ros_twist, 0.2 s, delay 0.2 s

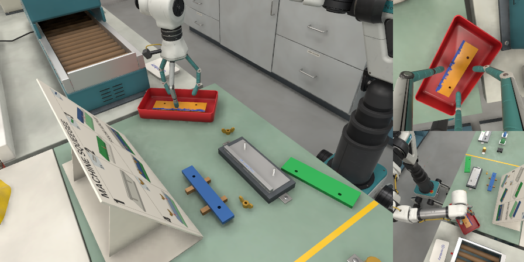R 588 -404 895, 0 0 -100, -75 -66 0, 83, tips 0 -48 199, 42 24 200, -41 24 200. Camera 1009 277 1427, -43 -62 -66, -78 62 -7

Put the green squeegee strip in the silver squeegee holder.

twist: {linear: {x: -0.030, y: 0.185, z: 0.042}, angular: {x: 0.01, y: 0.00, z: -0.23}}
gripper: {position: 0.084}
thumb: {thumb_x: 0.000, thumb_y: 0.000, thumb_z: 0.000}
index: {index_x: 0.000, index_y: 0.000, index_z: 0.000}
middle: {middle_x: 0.000, middle_y: 0.000, middle_z: 0.000}
